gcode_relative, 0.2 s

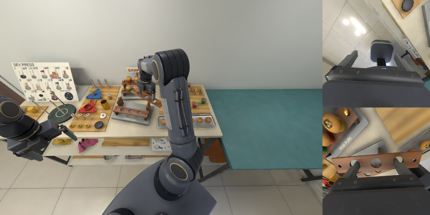R 511 -337 148, 1 8 -100, -96 -27 -3, 99. L 420 148 250, 0 0 -100, 0 -100 0, 110. Base. Head -41 50. Camera 31 -51 688, 48 -42 -77, -66 -75 0

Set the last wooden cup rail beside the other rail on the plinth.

T1 G91 G1 X26.7 Y30.9 Z8.5 A-1.5 B0.5 C8.1 S89.1
